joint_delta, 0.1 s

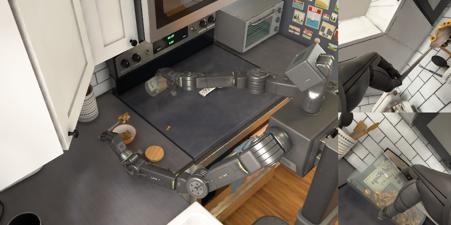R joints 83 -14 -85 35 13 -48 73, 756 113 188, 57 0 -82, 82 7 57, 76, tips 13 -6 104, 17 84 105, 3 82 107, -11 83 103, -23 89 85. L joints 32 29 6 49 5 39 12, 683 504 153, 97 25 -5, -7 9 -99, 0, tips 13 -32 104, 18 -43 106, 3 -43 105, -10 -41 102, -23 -40 92. Torso joints 784. Camera -360 982 1293, 57 -46 -68, -66 -75 -4

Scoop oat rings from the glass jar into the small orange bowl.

R500502500504500498500485t502550496i500474502m501476496r500498500 L470521489534487434499500t503475488i497520490m500503499r500506497l500500500
